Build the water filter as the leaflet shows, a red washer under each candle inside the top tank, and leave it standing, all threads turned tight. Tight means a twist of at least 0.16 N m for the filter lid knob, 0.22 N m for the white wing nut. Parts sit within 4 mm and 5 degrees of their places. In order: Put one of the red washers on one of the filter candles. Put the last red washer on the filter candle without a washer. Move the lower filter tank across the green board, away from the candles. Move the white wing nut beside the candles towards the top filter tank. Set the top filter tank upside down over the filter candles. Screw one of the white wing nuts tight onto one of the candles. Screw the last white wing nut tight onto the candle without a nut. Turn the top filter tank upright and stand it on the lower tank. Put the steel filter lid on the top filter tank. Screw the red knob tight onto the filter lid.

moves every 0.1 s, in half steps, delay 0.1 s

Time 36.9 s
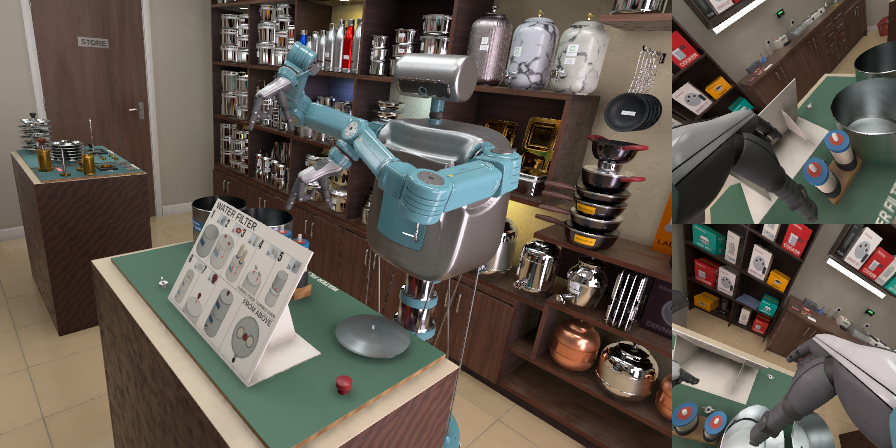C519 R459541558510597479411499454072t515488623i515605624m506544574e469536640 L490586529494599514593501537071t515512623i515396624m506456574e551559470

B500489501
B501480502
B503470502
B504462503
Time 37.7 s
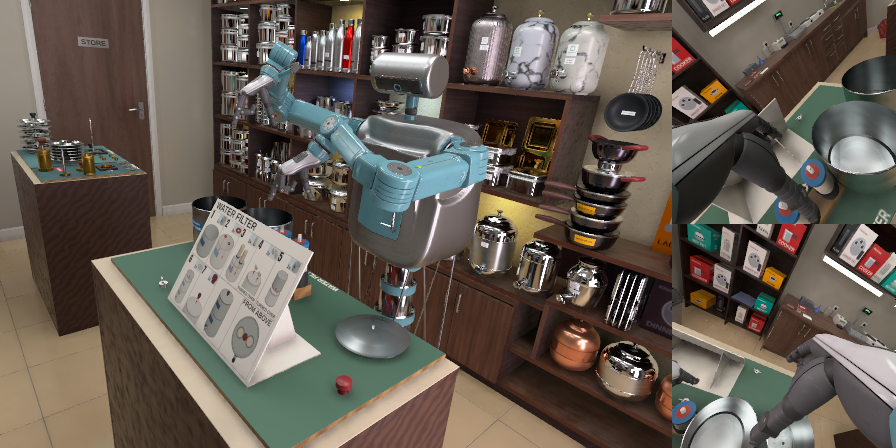C519 R443541578510597480412499452072t515488623i515605624m506544574e454536657 L474586549493599514592501539071t515512623i515396624m506456574e538559488

B506435505
B506433505
B506433505
B506434505
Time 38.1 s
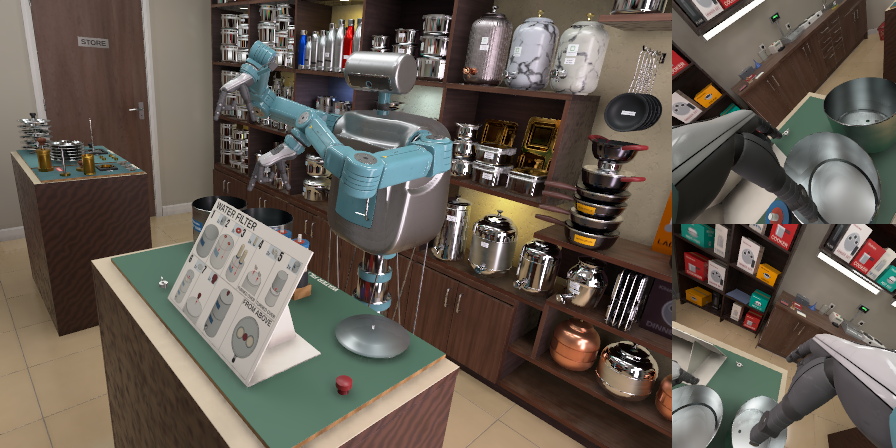C519 R424541598510597480413499451072t515488623i515605624m506544574e434536678 L455586570493599514592501540071t515512623i515396624m506456574e521559510

B505436505
B505440505
B505445504
B504451504
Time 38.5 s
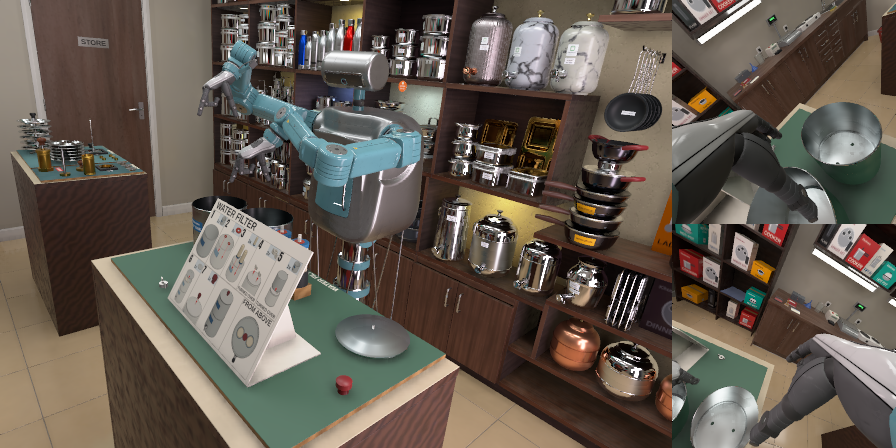C519 R406541618511597480414499450072t515488623i515605624m506544574e415536698 L438586590493599514591501542071t515512623i515396624m506456574e504559531

B504459503
B503467503
B502475502
B501484501
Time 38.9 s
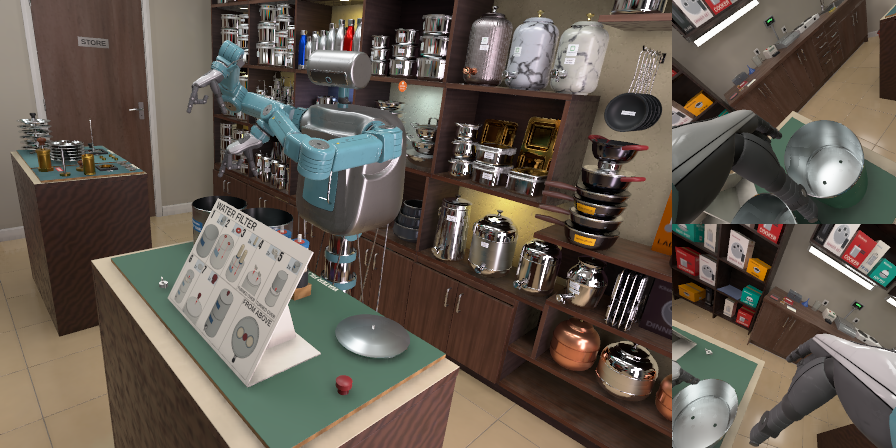C519 R395541630511597480414499449072t515488623i515605624m506544574e401536711 L427586602493599514590501543071t515512623i515396624m506456574e492559545

B501493500
hold
hold
hold
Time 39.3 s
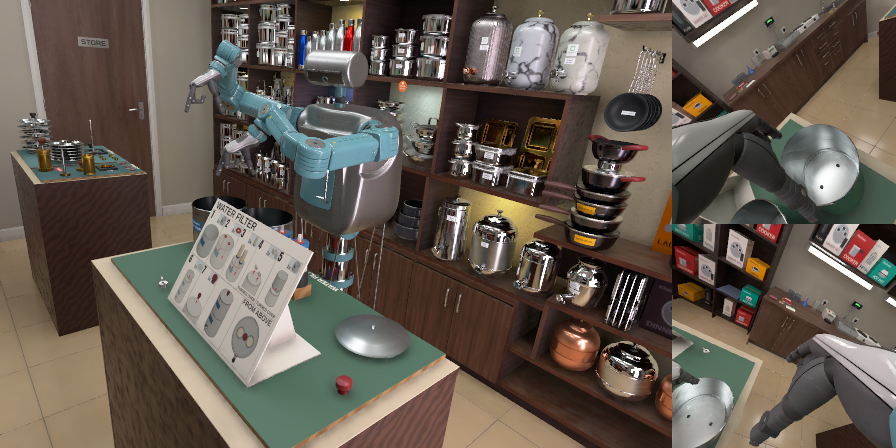C519 R393541632511597480414499449072t515488623i515605624m506544574e398536714 L425586604493599514590501543071t515512623i515396624m506456574e490559548

hold
hold
hold
hold
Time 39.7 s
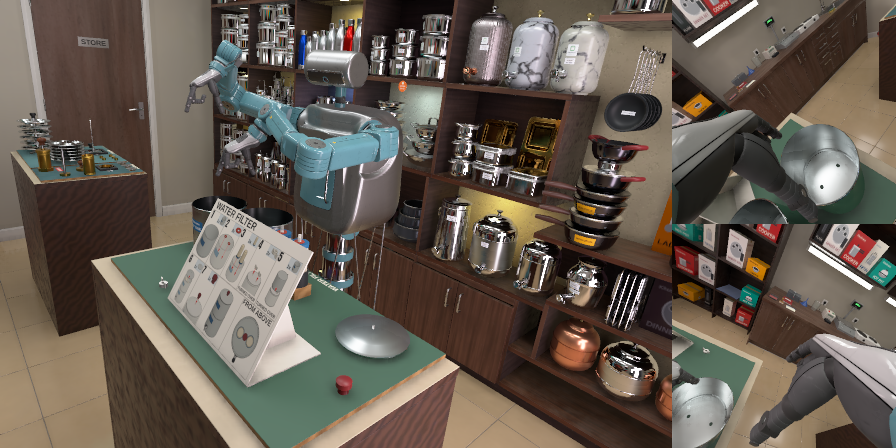C519 R393541632511597480414499449072t515488623i515605624m506544574e398536714 L425586604493599514590501543071t515512623i515396624m506456574e490559548

hold
hold
hold
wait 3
R509496491 L506476497
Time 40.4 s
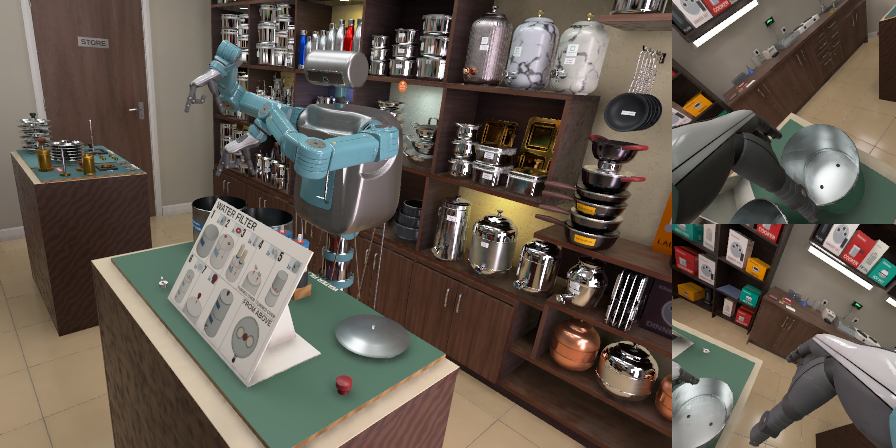C519 R393541632511597480414499449072t515488623i515605624m506544574e398536714 L425586604493599514590501543071t515512623i515396624m506456574e490559548

R522496480 L512456490
R543518462498502499500 L526464477504500502500
R559548448495502497500 L537486465507500504500
R567566443495502497500 L545506454508498502500
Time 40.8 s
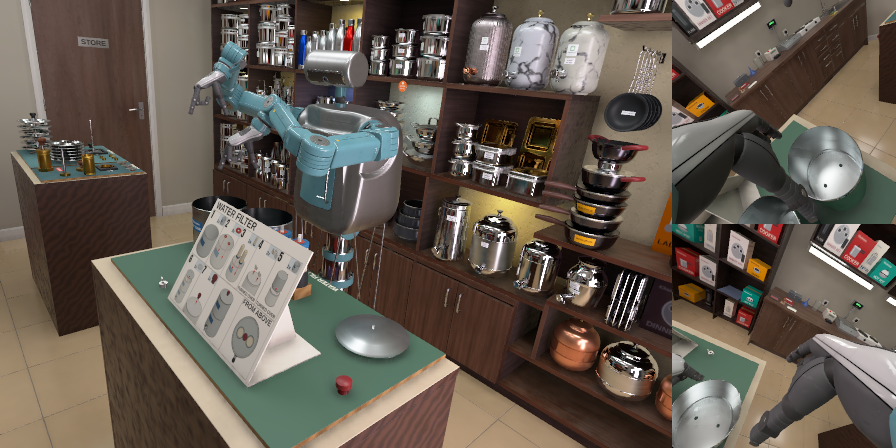C519 R399544626511597479414499450072t515488623i515605624m506544574e398535710 L429580601492598516590501543071t515512623i515396624m506456574e492556546

R566572444495502497500 L546520447508498502500
R564574448496502495500 L547528441508500502500
R562578451496502495500 L549534438508500502500
R561580453495504497500e498524449 L551536434508498502500e605526456
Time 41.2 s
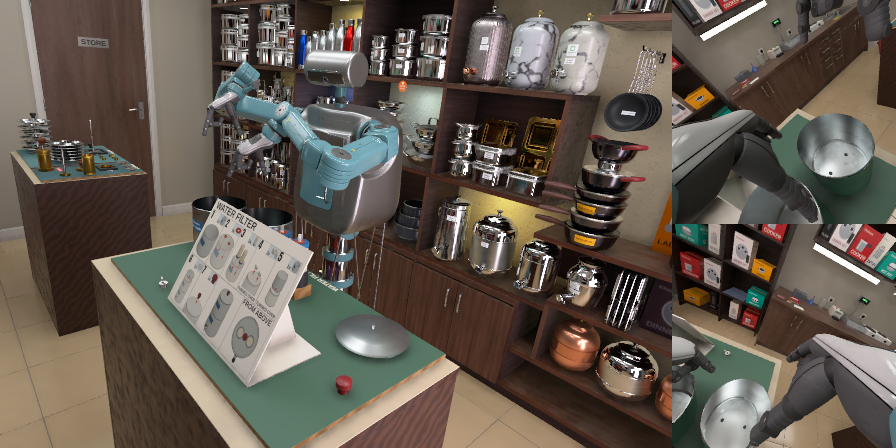C519 R413559615513596475413499451072t515488623i515605624m506544574e396539700 L438584589489597521590500543071t515512623i515396624m506456574e506562536

R562580456493504496500 L550538431507498504500
R561580458493502496500 L550540427507500504500
R561584458495502497500 L551542425507500504500
R559584461495502497500 L553542422508498502500
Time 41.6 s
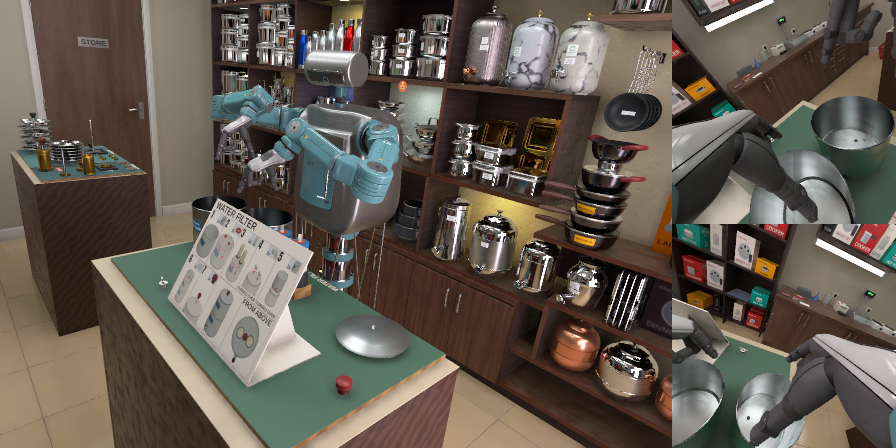C519 R426576605515594471412499453072t515488623i515605624m506544574e396546688 L449592575487595527590500544071t515512623i515396624m506456574e530567529

R558586463495502497500 L554540420508498502500
R554588467496502498500e518548441 L553540417507500504500
R549588472496502498500e521550448 L549540420505500503500
R536578479e517546464 L538534437
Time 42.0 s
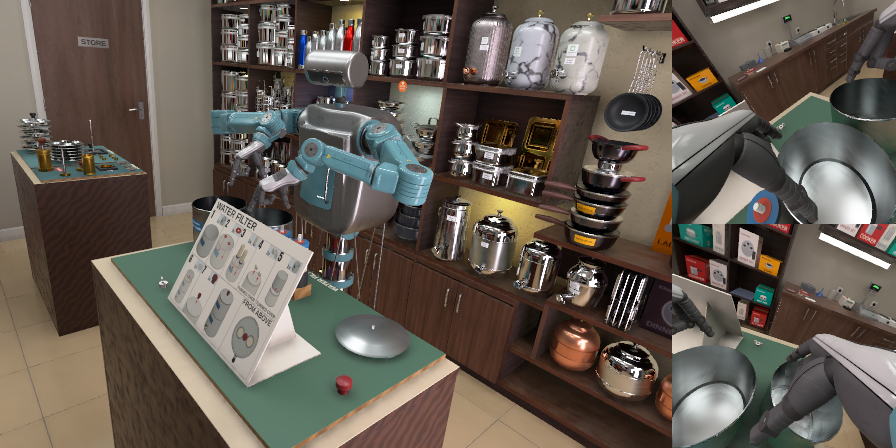C519 R438595597516593468411499455072t515488623i515605624m506544574e399556674 L460601558484594532590500544071t515512623i515396624m506456574e556567529

R523562487 L523524460
R509534496 L510512481
hold
R500500500
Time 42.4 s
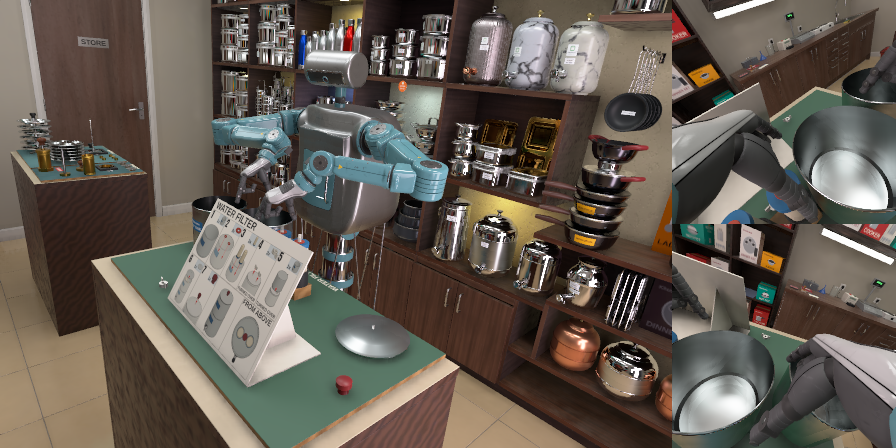C519 R443605595516593467411499455072t515488623i515605624m506544574e401564669 L465605550484593532590500545071t515512623i515396624m506456574e566564531

hold
hold
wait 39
R502516496 L498518504
R502534492501500498500 L496536507
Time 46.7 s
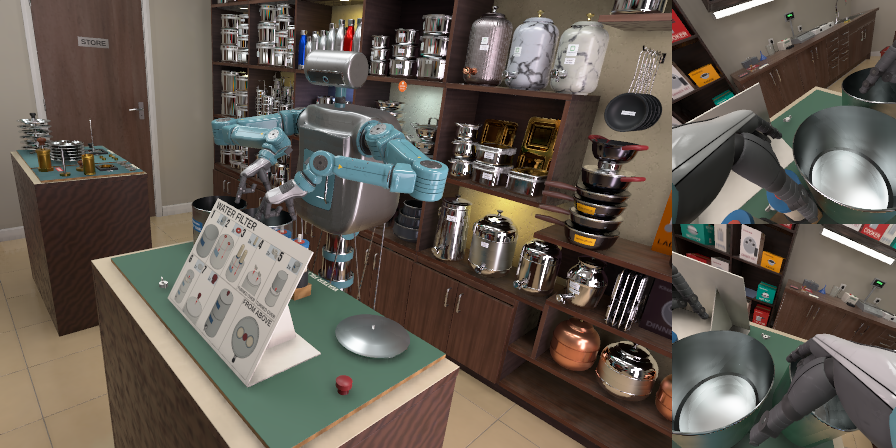C519 R443605595516593467411499455072t515488623i515605624m506544574e401564669 L465605550484593532589500545071t515512623i515396624m506456574e566564531

R504550488 L496550512
R505554487 L494554515
R508538486e510518490 L494538515
R506514485e508502486 L492514514
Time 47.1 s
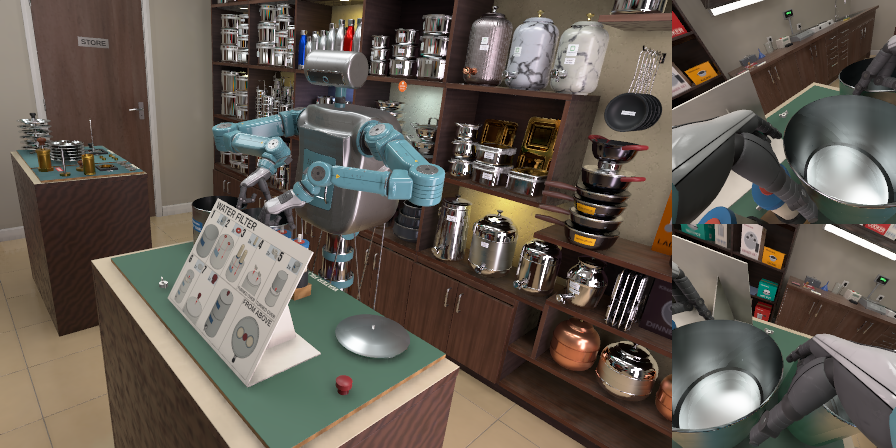C519 R444615593517593467411500455072t515488623i515605624m506544574e403570668 L464615553484593532589500545071t515512623i515396624m506456574e565568531

R508500486 L492500514
R508500486 L492500516
R508498484 L491500518
R508500484 L491500520t503500501
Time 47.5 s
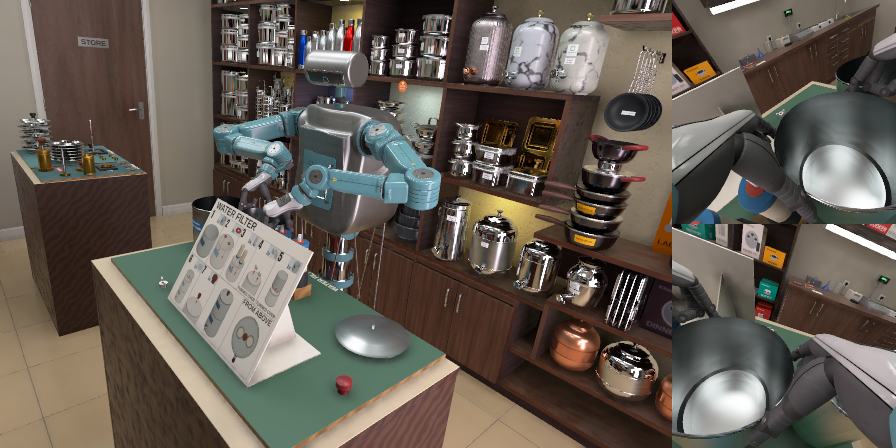C519 R445616590517593467411500455073t514487623i514606623m506544574e405570665 L462616555484593532589500545072t513512622i514395624m506456574e563570531

R510500485498500499500t504501501i502499501 L493500521i503499500
R510500485t507502501i503498501 L492500523t508499501
R509500487t509503502i504497502m500500501 L492500523502502501500t509499501i505500501
Rt511505503 Lt510498501i507500501m500500502
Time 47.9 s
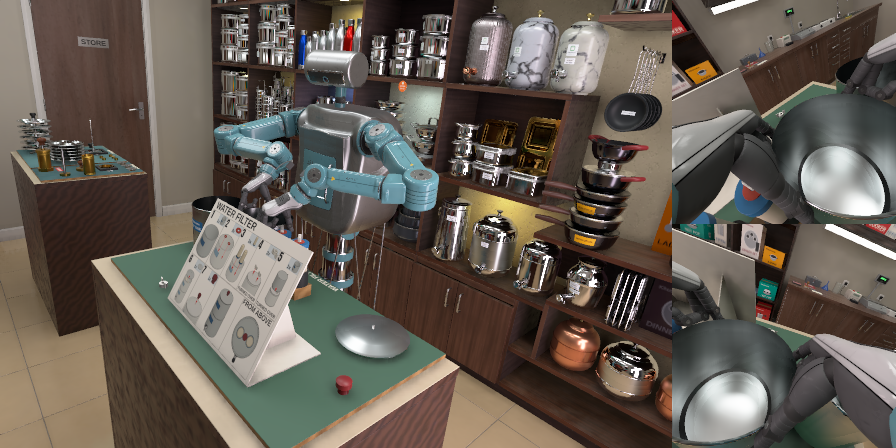C519 R445616588516593467410500456077t508484621i512609622m506543573e405570664 L462616556484594531589500546074t510514622i511394623m506456573e562571531

Rt512507504i505495503 Lt511497502
Rt514507504i506495503m500500502 Lt512496502i508503502
Rt515508504 Lt513495502m500500503
R508498489t516509504i507494503 L494500520t514493503i508504502
R509496487t516509504i507494503 L494496520t514493503i508505503
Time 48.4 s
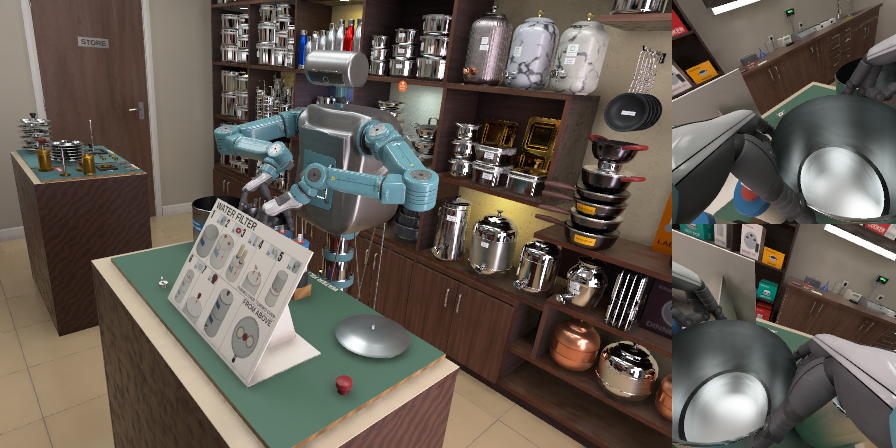C519 R445616588516593467410500456076t510484621i513607623m506543574e405571664 L462616556484594531589500546077t511516621i513392622m506457573e562571531

R509490487t517510504 L492492519t515492503i508505503
R509486487t517511504i506492503 L492488519t516492503i508506503
R508476489t518512504i507492504 L491478520t517491503i508508504
R506466489i507491504 L491468525t517490503i508510504e485492494
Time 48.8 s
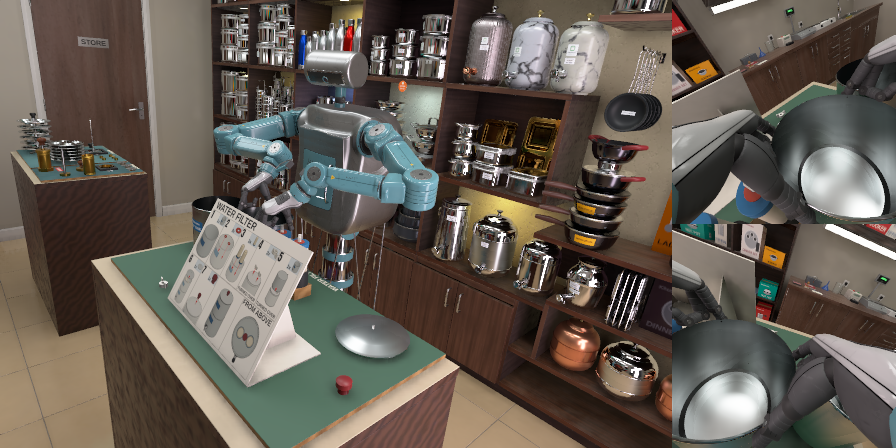C519 R445615588517593467411500455075t512485622i514608623m506543574e405570664 L462615556484594532589499546077t511515622i514390622m506457574e562571531

R504458488t518512503 L489460526t518490503i508510504
R504454488i506490504e500470487 L489456526t518489503i508511504
R505458491t518513504i506490504m500501501 L488458527t517489504
R507464490i506489504 L489468526t516488504i508511505
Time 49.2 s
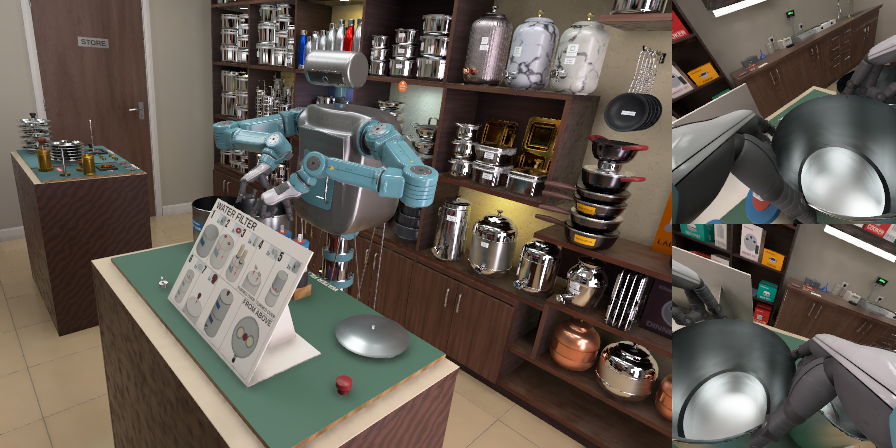C519 R444607589517593467411500455076t513485622i515608623m506543574e404566664 L461607556484594531589499546076t512515622i515391622m506457574e560568530

R508478489t519514504 L491480525t516487504i508512504
Rt519515504i506489504 Li507513505
Rt520515504i506488504 Lt517486504
Rt520516504 Lt517486504i507515505
Ri506488504 Lt518485504i507516505
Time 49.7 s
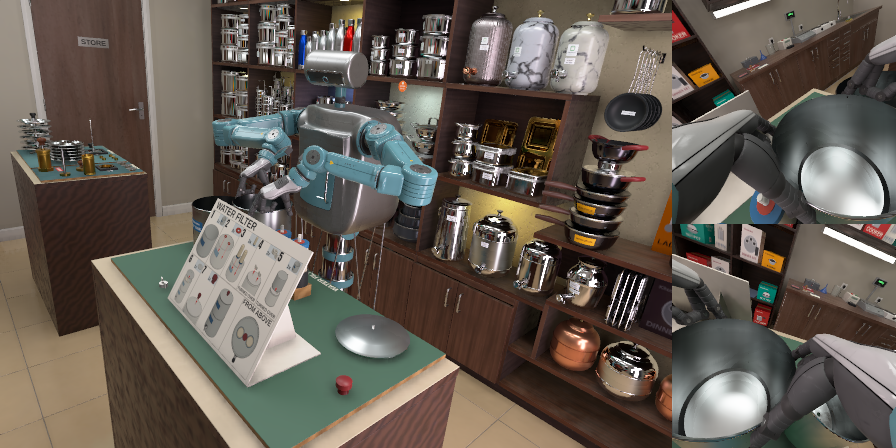C519 R444605590517593467411500455075t514485622i515608623m506544575e403564665 L460604556484593532589499546076t512514622i515390622m506456575e559567529

R510490485t519517503i505488504 L492494523t517485504i506516505
R508470484i505487504m500499500 L491474525t517484504i506516505
R505444482t519517503 L488448523i507517505m499500500
R499418481 L482422520t517483504
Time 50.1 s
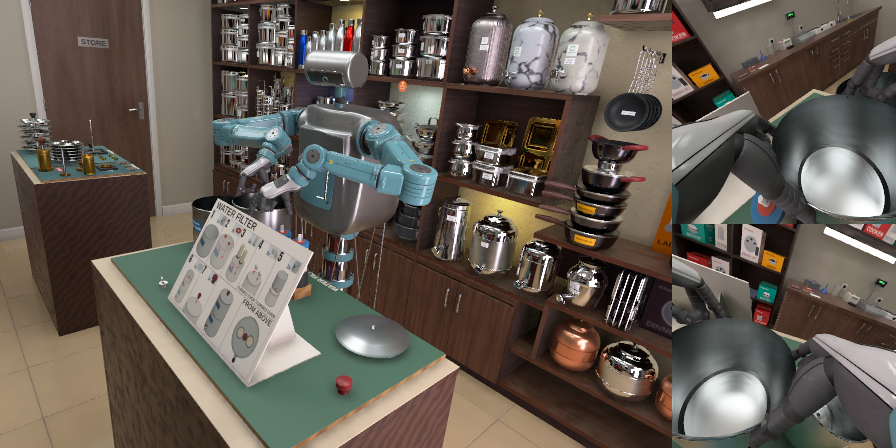C519 R443603590517593468411500455075t514486622i515607623m506544575e403563665 L460602556484594532589499546075t512514622i515392623m506457575e559567529

R492402477t520518504i506487504e502440488 L474406515t517483505i507518505
R479396471t520519504 L463400510i506518505
R469398468t521519504 L452404506t516482505
R455408465t521519504 L439412504t517481505
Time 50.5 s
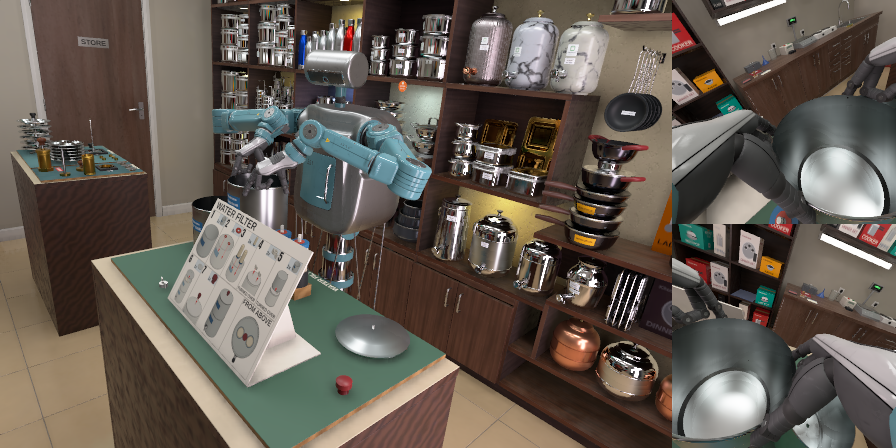C519 R439585588517593468411500455074t514486622i515606623m506543574e402553665 L456584555484593532589500546075t511515622i516392623m505456575e552562527

R443418463t522520504i506485504 L427422502m501500500e406470498
R430434461i506484504 L412436499t518481505
R421448460i506483504 L403452498
R414466461t522520504e499484506 L396468499
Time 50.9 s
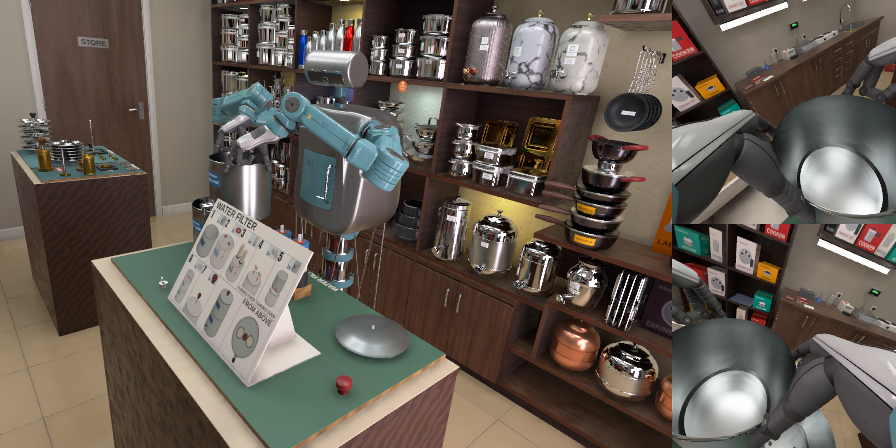C519 R426569583517593468411501455074t514486622i515606623m506543574e401546668 L443569550484593532589499546074t512513622i515391622m506456574e535557527

R411480464t522521504 L393484502
R410496468 L390500507t518481504
R409508470 L390512512t518481504
R412522474t521522504 L390524514t518482504
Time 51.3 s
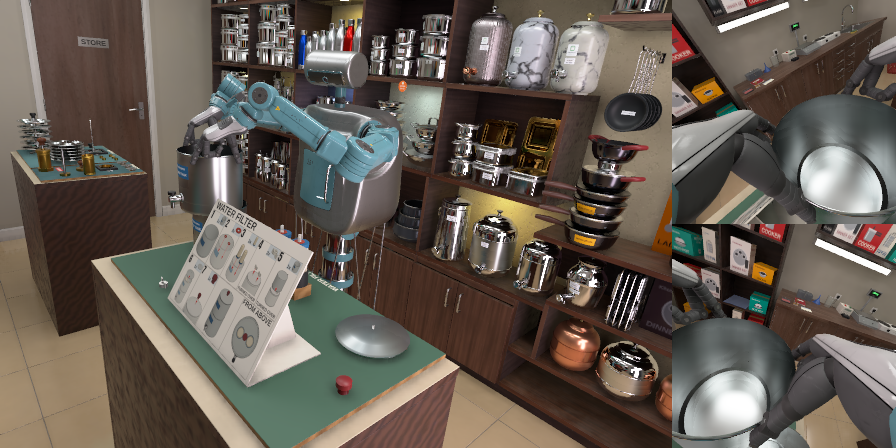C519 R405566578517593468411501455073t515486623i516606623m506543575e400545672 L422565545484593533589499546074t512512623i516391622m506456574e516554531

R416534478 L395536519
R423548484i504484504 L401548524
R430556488t521522504e499522502 L408558528t517483504
R441568491 L417570533
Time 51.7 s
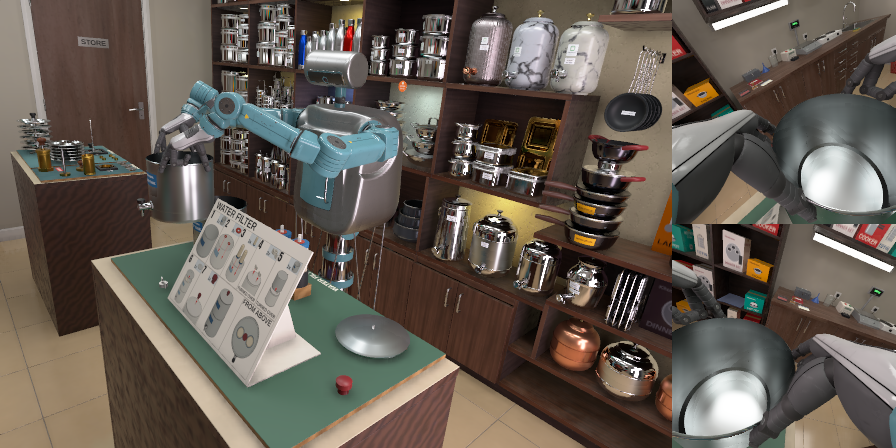C519 R384573577518593468411501455073t515487623i516606623m506543575e399551674 L402573543485593533589499546073t514512623i516391622m506456575e499555540

R451576494 L428578537
R465586497t520522504 L441588539
R477590497 L453592541t516485503i505519505
R489596494t519522504 L466596539e478538533
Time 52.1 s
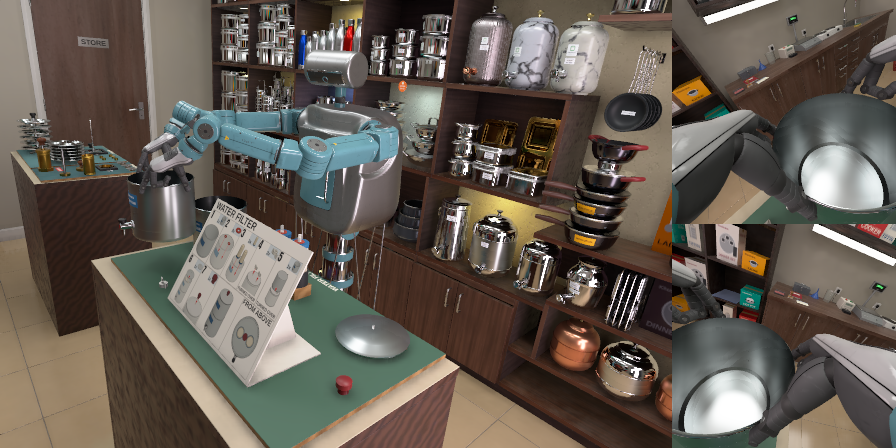C519 R371590579517593468411501455072t517487623i516606623m506543575e398558677 L388590545485593532589499546072t514511623i516391622m506456575e489560550

R500592491i503484505 L474594536i504519505e483536527
R508574486 L481576531e487532525
R511550483 L487552529
R515530481t518521503 L489530528
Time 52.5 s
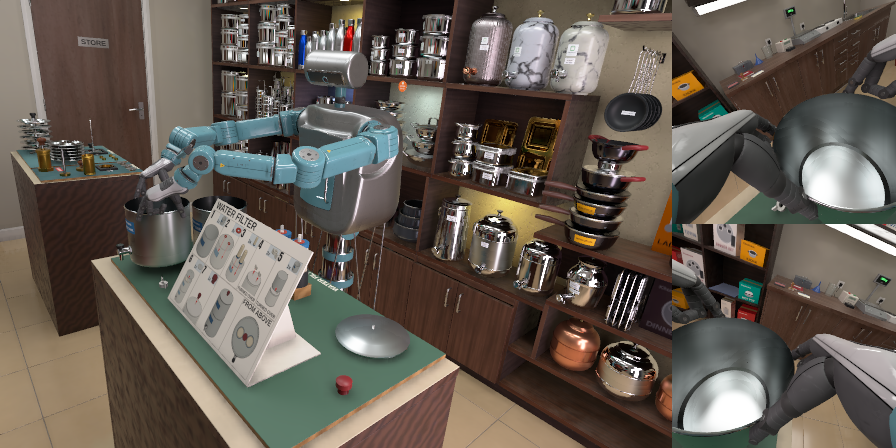C519 R367610581517593468411501455072t517488623i516607623m506543575e399568679 L385610547485594532589499546072t516511623i516392623m506456575e486567554

R517520482i502483504 L490520527t514486503
R515512481 L489514526t513486503
R515506481t517521504 L489508526
R515506481t517522504 Lt513486503
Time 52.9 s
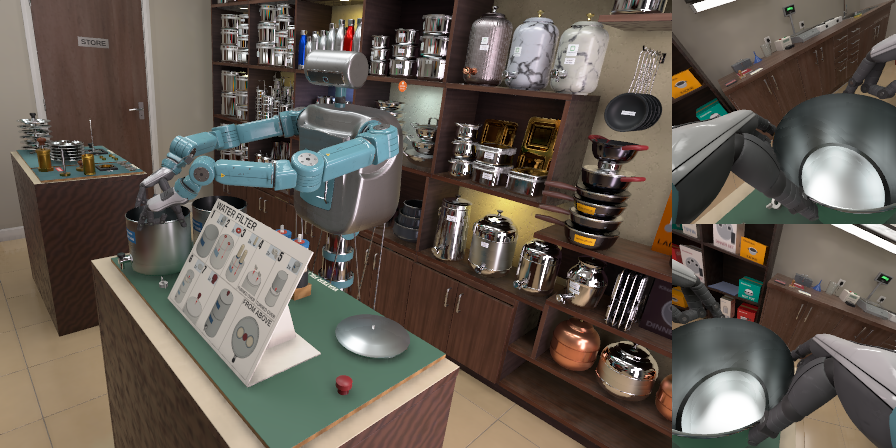C519 R367616581516593468411500455072t517487623i516604624m506543575e399571679 L385616547484594532589500546072t516512623i516393623m506456575e485570556

Rt517522504
Lt512486503i504517505
Lt512486503
Rt516523504 Lt512487503
Lt512487503
hold
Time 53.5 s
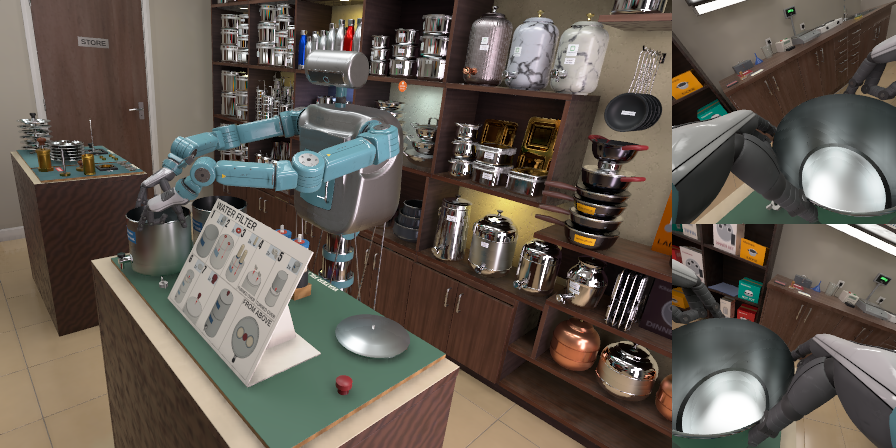C519 R367616581516593467411499455072t517487623i515604624m506543575e400571679 L385616547483594531589501546073t515513623i515394623m506456575e486571556

Rt515523504 Lt511488503
hold
Lt510489502
Rt515524504 Lt510490502
hold
Rt514524504 Lt510492502
Lt510493501
Rt514524505 Lt509495501
Lt509496500
hold
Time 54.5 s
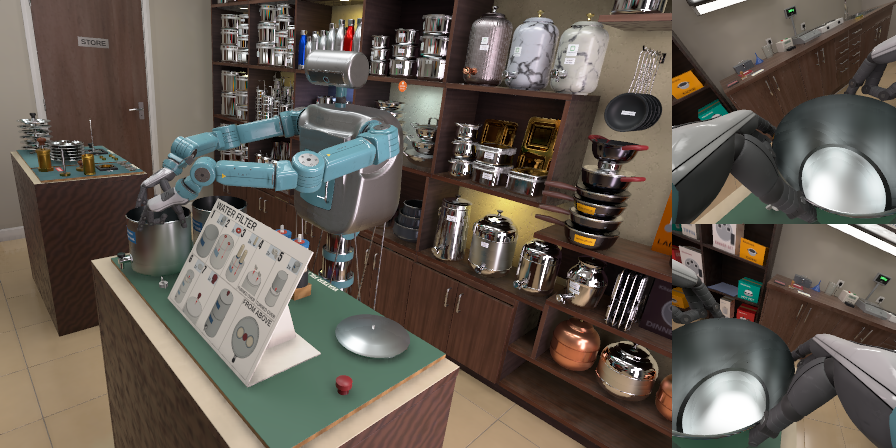C519 R367616581516593467411499455072t516487623i515604624m506543575e400571679 L385616547483594531589501547073t513513622i515394623m506456575e486571556

Rt514525505 Lt508495501
Lt507495501
Rt513525505 Lt504494501
Lt507494502i506516504
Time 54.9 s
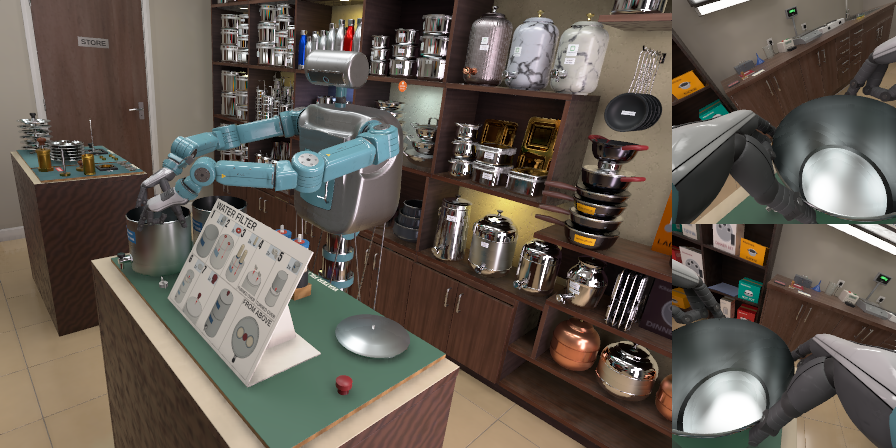C519 R368616581516593467411499455071t516487623i515604624m506543575e400571679 L384616547482594531588501547074t512514621i514394623m506457574e485571556

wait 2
Rt512524504
Rt512523504 Lt507493502i507515504
Lt504493502
Lt507493502
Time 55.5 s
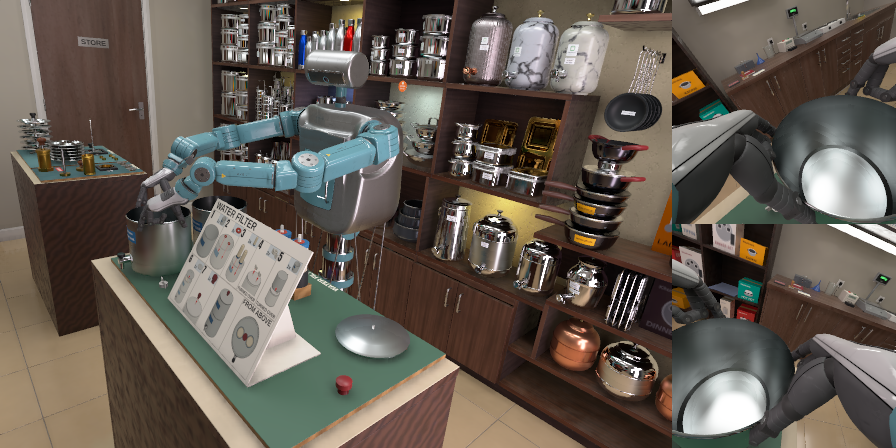C519 R368616581516593467411499455071t516488623i515604624m506543575e400571679 L384616547482594531588501547074t511515621i514395623m506457574e485571556

Lt508494502
hold
Li507515504
hold
Rt512523505
hold
Ri504486504
Li508515504
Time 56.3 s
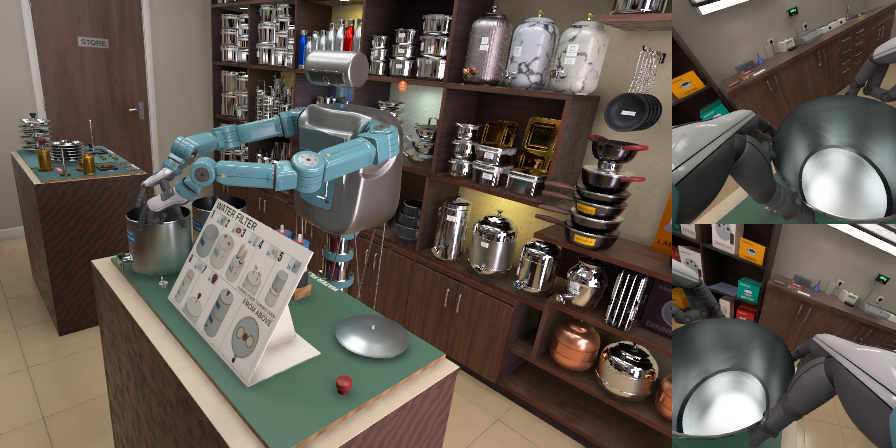C519 R368616581516593467410499456071t515487623i515604624m506543575e400571679 L384616547482594531588501548074t511514620i515395623m506457574e486571556

Lm499500500
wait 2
Lt506493502
Rt512524504 Lt507494502
Ri505486503 Lt508494502
Rt512523504 Lm501500500
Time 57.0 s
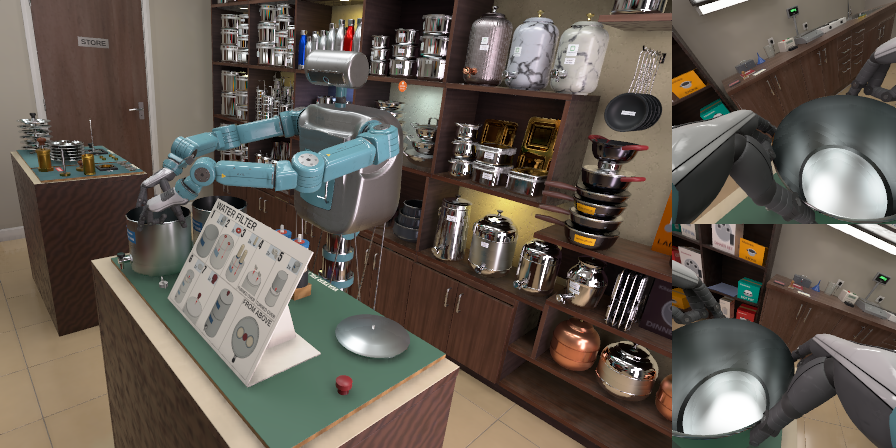C519 R368616581516593467410499456071t515488623i515604624m506543575e400571679 L384616547482594531588501548074t511514620i516395623m505457574e486571556

Rt512522504 L493504526t506493502
Lt503493502
Lt507494502
Lt508494502
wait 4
Lt504493502
hold
Rt512521505 Lt508494502
hold
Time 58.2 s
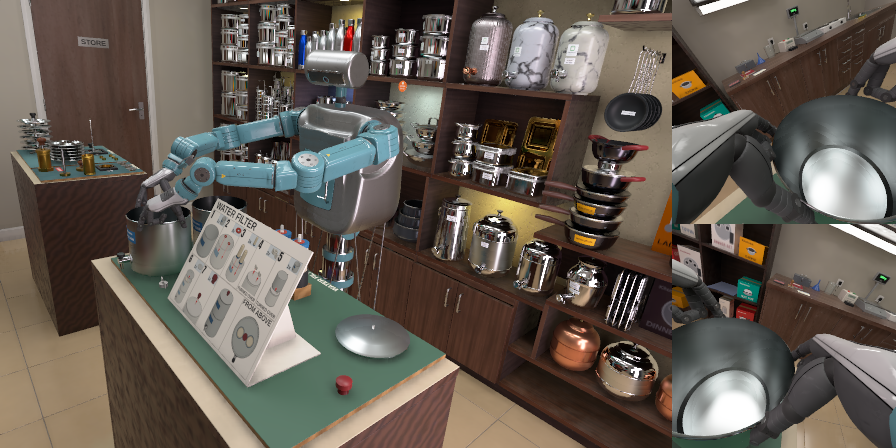C519 R368616581516593467410500456070t515488623i515603624m506543575e400571679 L384616547482594531588501548073t511514620i515395623m506457574e486571556

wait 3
Lt506494502
Ri504486504 Lt508494502
Lt507494502
Lt506494502m500499500
Rt513521504 Lt508494502
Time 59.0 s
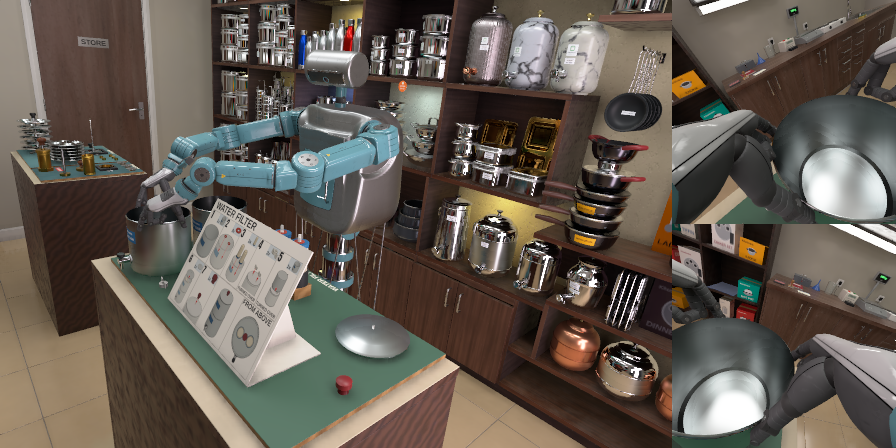C519 R367616581516593467410500456071t515488623i516604624m506543575e400571679 L384616547482594530588501548074t511514620i515395623m506456574e486571556

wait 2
Lm500500501
Lt507494502m500501501
Rt512520504 Lt508494502
Lt506494502
Lt508494502
Lt507494502i506515504
Ri503486503 Lt505493502
Lt502498502i500499500
hold
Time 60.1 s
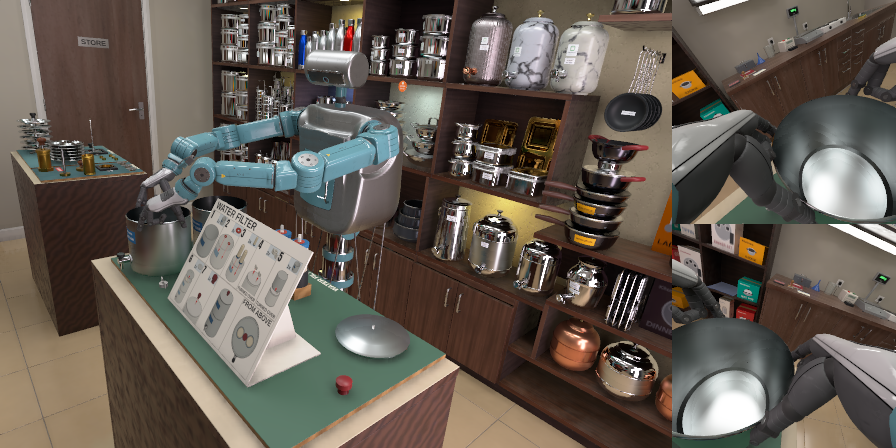C519 R367616581516593467410500456070t515488623i516603624m506543575e400571679 L384616547482594530588501548074t511514620i515395623m506457575e486571556

Lt505498503i501501501
Lt502497502
Rt512519504 Lt507497502
Lt507497502
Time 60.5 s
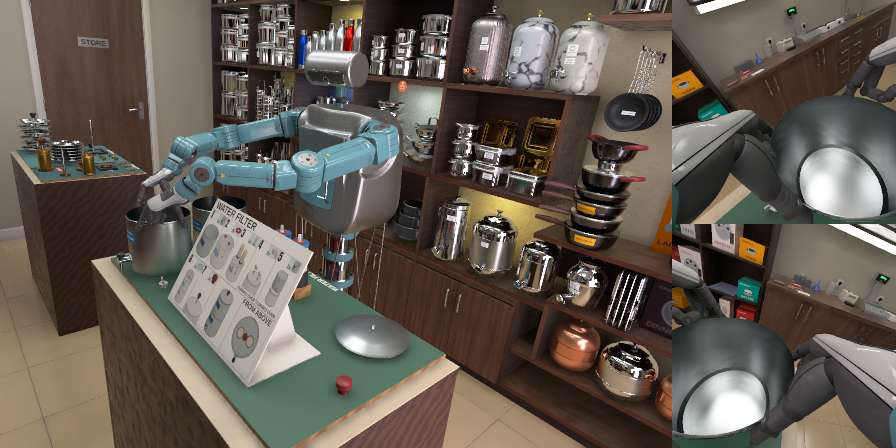C519 R367616581516593467410500456070t515488623i515603624m506543575e400571679 L384616548483593531588501547077t507515621i511389621m506457575e485571556

Lt509497502
Lt510497502i505507503
Lt511496503i506508504
Lt512495503i507508504
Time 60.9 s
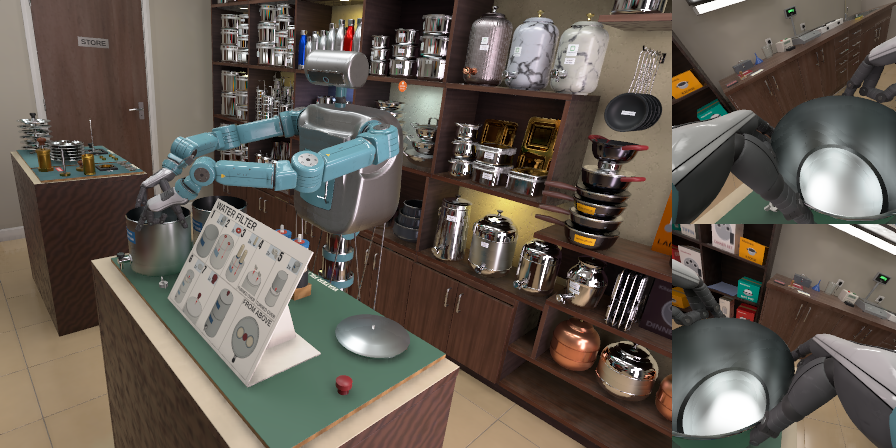C519 R367616581516593467410500456070t515488623i515603624m506543575e400571679 L384616548483593531589501546077t508515621i511390621m506457575e485571556

Lt512494503i507509504m500500499
Lt513494503i507510505
Lt513493503i507511505
Lt514492503
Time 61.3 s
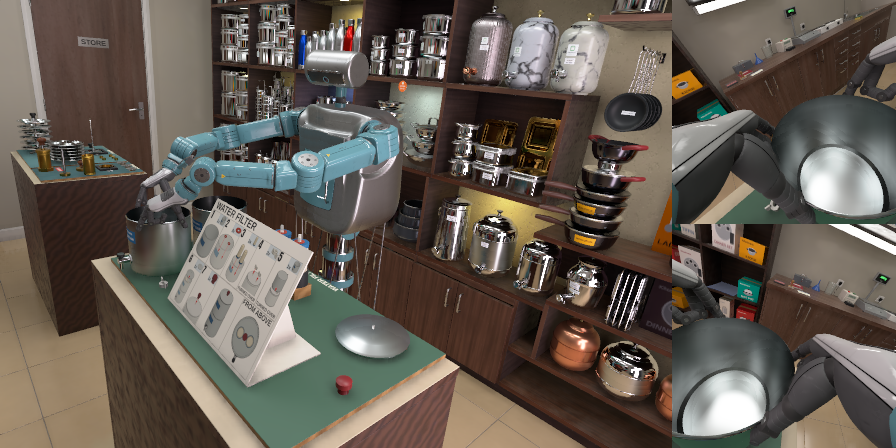C519 R367616581516593467410500456070t515488623i515603624m506543575e400571679 L384616547483593531589501546077t511515621i513390622m506457574e485571556

Ri504487503 Lt514491503i507513505
Rt513519504 Lm500499501
R509502487 L493502521t513490503i506514505
R506500494 L497500514
